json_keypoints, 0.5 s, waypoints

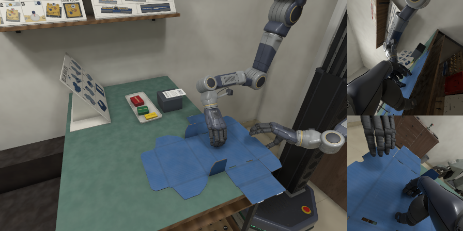R 462 -46 817, 1 1 -100, 8 100 1, 54, tips 15 11 124, 21 80 126, 4 81 125, -12 82 122, -28 84 109. L 317 41 832, 59 -40 -70, -30 70 -65, 63, tips 16 -7 124, 21 -84 125, 4 -85 126, -12 -85 122, -27 -87 109. Base. Camera 859 483 1387, -29 -77 -57, -93 37 -2
{"right": {"points": [461.1, -46.9, 937.3, 458.8, -83.0, 817.1, 465.0, -9.1, 817.6], "thumb": [14.8, 11.4, 124.2], "index": [21.3, 80.2, 125.7], "middle": [3.8, 80.8, 125.3], "ring": [-12.4, 82.3, 121.7], "little": [-27.7, 83.8, 109.1]}, "left": {"points": [246.4, 88.4, 916.3, 304.7, 69.6, 805.1, 329.7, 11.7, 859.0], "thumb": [16.2, -6.6, 124.4], "index": [20.7, -84.5, 125.5], "middle": [4.0, -84.7, 125.6], "ring": [-12.4, -85.3, 121.6], "little": [-27.2, -86.8, 109.2]}, "base": [0.0, 0.0, 0.000]}

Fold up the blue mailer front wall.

{"right": {"points": [460.7, -46.4, 922.3, 457.3, -84.3, 802.6, 464.0, -10.9, 801.9], "thumb": [15.1, 14.1, 124.4], "index": [19.7, 83.1, 126.2], "middle": [3.3, 82.6, 126.1], "ring": [-12.4, 82.1, 121.7]}, "left": {"points": [300.5, 63.9, 966.6, 330.8, 64.7, 845.4, 365.9, 11.9, 873.7], "thumb": [13.5, -12.7, 124.3], "index": [20.7, -85.1, 125.7], "middle": [4.1, -84.6, 125.6], "ring": [-12.5, -85.2, 121.6], "little": [-27.2, -86.7, 108.9]}, "base": [-0.1, 0.0, 0.000]}
